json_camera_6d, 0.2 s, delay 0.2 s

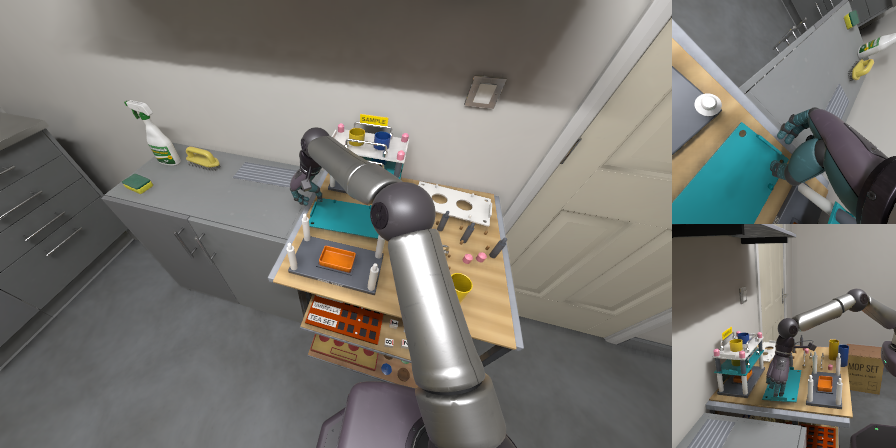R -78 -81 872, 37 50 78, -92 7 40, 35, tips 15 22 124, 24 72 125, 6 72 125, -10 40 66, -21 39 60. Base. Camera 1517, 0 -66 -75
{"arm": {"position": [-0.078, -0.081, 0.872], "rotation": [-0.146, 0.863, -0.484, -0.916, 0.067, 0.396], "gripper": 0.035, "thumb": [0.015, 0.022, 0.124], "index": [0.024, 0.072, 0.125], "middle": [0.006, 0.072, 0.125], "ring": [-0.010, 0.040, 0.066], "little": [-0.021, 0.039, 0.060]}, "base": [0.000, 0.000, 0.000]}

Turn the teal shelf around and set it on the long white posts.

{"arm": {"position": [-0.083, -0.059, 0.898], "rotation": [-0.146, 0.863, -0.484, -0.916, 0.068, 0.396], "gripper": 0.023, "thumb": [0.015, 0.028, 0.124], "index": [0.024, 0.065, 0.125], "middle": [0.006, 0.065, 0.125], "ring": [-0.010, 0.040, 0.066], "little": [-0.021, 0.039, 0.060]}, "base": [0.000, 0.000, 0.000]}
